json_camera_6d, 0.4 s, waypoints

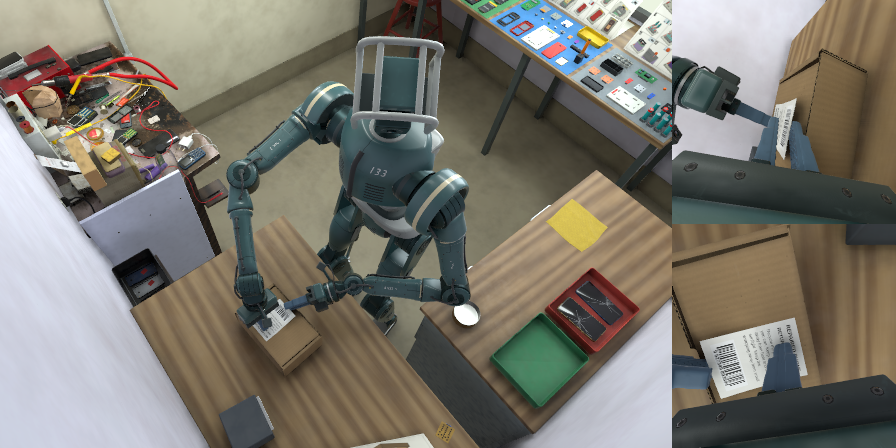R -215 304 1457, 7 68 73, -74 52 -42, 0. L -143 251 1486, -94 33 5, 17 35 92, 16. Base. Camera 1503, 2 -52 -86
{"right": {"position": [-0.215, 0.304, 1.457], "rotation": [0.664, 0.514, -0.543, -0.745, 0.522, -0.416], "gripper": 0.000}, "left": {"position": [-0.143, 0.251, 1.486], "rotation": [-0.289, -0.876, 0.386, 0.174, 0.349, 0.921], "gripper": 0.016}, "base": [0.000, 0.000, 0.000]}

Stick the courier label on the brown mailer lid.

{"right": {"position": [-0.216, 0.307, 1.463], "rotation": [0.663, 0.518, -0.541, -0.746, 0.519, -0.417], "gripper": 0.000}, "left": {"position": [-0.111, 0.228, 1.495], "rotation": [-0.288, -0.878, 0.382, 0.179, 0.342, 0.922], "gripper": 0.026}, "base": [0.000, 0.000, 0.001]}
